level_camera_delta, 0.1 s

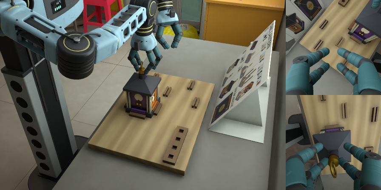R -11 595 913, 0 100 0, 88 1 -47, 41, tips 19 -28 131, 19 28 131, -19 17 132, -19 -17 132. L 90 600 1070, 12 87 -49, -97 0 -23, 15, tips 19 15 131, 19 -15 131, -19 -16 131, -19 15 131. Base. Camera 798, -2 62 78, 100 3 0

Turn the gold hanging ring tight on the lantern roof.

R508501491500575500499t500500500i500500500m500486495r500516494 L500500500500500500501t500500500i500500500m500500500r500501500 B500500500
